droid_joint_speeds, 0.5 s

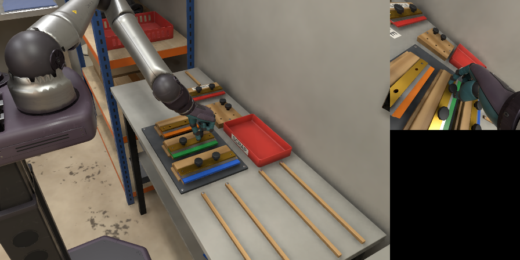R joints -50 82 -55 125 149 57 -102, 467 -7 906, 0 0 -100, 100 0 0, 2, tips 1 34 125, 28 57 125, 6 45 69, -10 42 62, -22 41 55. Torso joints 838. Base. Camera 76 -731 1552, 36 71 -61, 89 -46 0

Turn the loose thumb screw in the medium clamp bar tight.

[0.00, 0.00, 0.00, 0.00, 0.00, 0.00, 0.00, 1.00, 0.012, 0.000, -0.006, -0.012, 0.004, -0.001, 0.000, 0.000, 0.000, 0.000, 0.000, 0.000, 0.000, 0.000, 0.000, 0.000, 0.000, 0.000, 0.000]
